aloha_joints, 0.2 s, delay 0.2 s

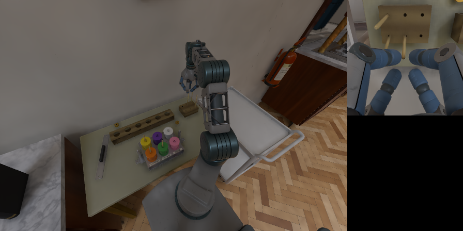R joints 61 -39 37 66 -1 77 -65, 584 -316 192, 0 0 -100, 72 69 0, 22, tips 0 -21 157, 21 0 157, 0 21 157, -21 0 157. Torso joints 583. Base. Camera 8 125 752, 57 -32 -76, -49 -87 0
[1.059, -0.687, 0.649, 1.147, -0.009, 1.345, -1.130, 0.14, 0.000, -0.021, 0.157, 0.021, 0.000, 0.157, 0.000, 0.021, 0.157, -0.021, 0.000, 0.157, 0.583, 0.000, 0.000, 0.000]

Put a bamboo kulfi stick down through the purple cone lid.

[1.082, -0.712, 0.672, 1.210, -0.003, 1.256, -1.134, 0.14, 0.000, -0.021, 0.157, 0.020, 0.000, 0.157, 0.000, 0.020, 0.157, -0.021, 0.000, 0.157, 0.583, 0.000, 0.000, 0.000]
